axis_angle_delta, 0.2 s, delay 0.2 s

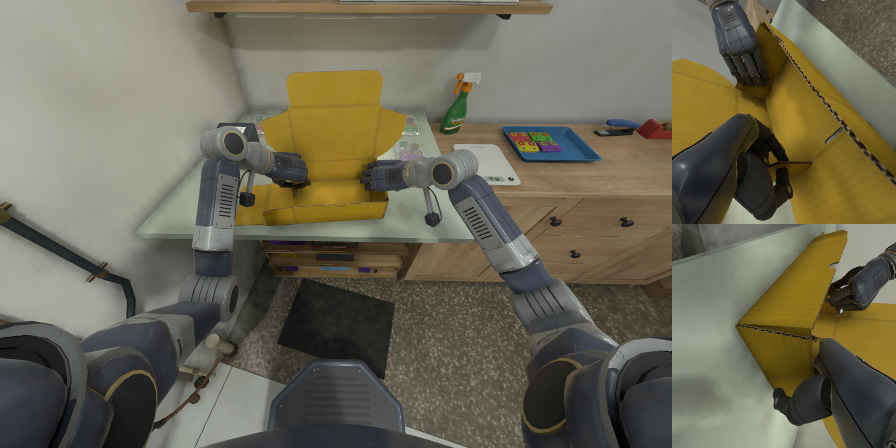R 603 -120 38, 72 -9 -69, 0 99 -12, 32, tips 16 40 120, 21 89 126, 4 86 125, -12 82 122, -27 84 109. L 587 126 34, 41 5 -91, -15 99 -1, 0, tips 13 -35 106, 20 -48 108, 7 -46 60, -10 -43 56, -22 -41 51. Base. Camera 103 3 506, 60 1 -80, 2 -100 0

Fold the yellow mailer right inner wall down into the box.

right position: 0.3 -1.0 -0.1; rotation: 0.67 -0.72 -0.17 0.2; gripper: 1.3; thumb: 0.1 0.8 -0.3; index: 0.0 -1.4 -0.1; middle: 0.0 -0.9 -0.1; ring: 0.0 -0.4 -0.1; little: 0.0 -0.2 0.0
left position: 0.0 0.1 -1.7; rotation: -0.04 1.00 -0.04 1.5; thumb: 0.7 -2.1 -1.2; index: 0.4 1.6 -1.3; middle: 0.0 0.1 0.3; ring: 0.0 0.0 0.0; little: 0.0 0.0 0.0
base: 0.0 0.0 0.0
